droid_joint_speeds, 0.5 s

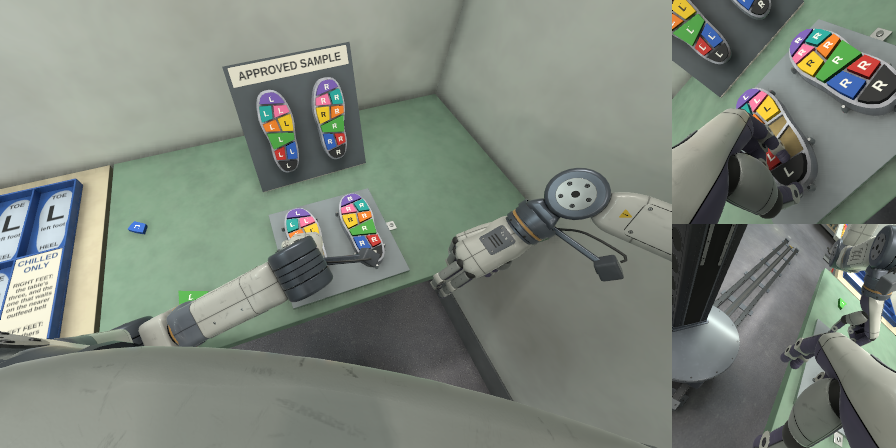R joints 66 62 -84 116 -70 68 104, 365 -188 107, 0 1 -100, -49 87 1, 86, tips 15 -4 124, 24 98 126, 6 98 126, -10 40 66, -22 39 60. L joints 11 24 -51 132 -7 -108 68, 364 99 45, -9 -3 -100, -95 -30 9, 14, tips 15 -25 125, 16 -64 124, 7 -45 63, -10 -43 56, -22 -42 51. Torso joints 727. Base. Head 10 57. Camera 118 12 625, 53 9 -84, 17 -99 0

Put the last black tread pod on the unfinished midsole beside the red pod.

[0.00, 0.00, 0.00, 0.00, 0.00, 0.00, 0.00, 0.10, 0.000, 0.000, 0.000, 0.000, 0.000, 0.000, 0.000, 0.000, 0.000, 0.000, 0.000, 0.000, 0.000, 0.000, 0.000, 0.03, 0.03, -0.10, 0.07, -0.21, 0.00, 0.02, 0.82, 0.000, 0.002, 0.000, -0.001, -0.003, 0.001, 0.000, 0.001, 0.006, 0.000, 0.001, 0.002, 0.000, 0.000, 0.000, 0.000, 0.000, 0.000, 0.000, 0.00, 0.00]
